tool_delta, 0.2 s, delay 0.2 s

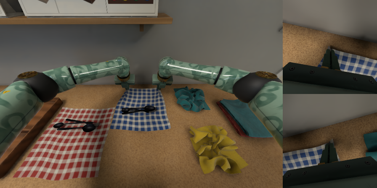R 117 421 467, -1 94 33, 100 2 -1, 2. L -94 421 469, 0 95 33, 100 0 0, 2. Base. Head 0 46. Camera 1267, 0 72 70, 100 0 0

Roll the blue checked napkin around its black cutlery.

R499500503500497499501 L500500502500496500501 B500500500
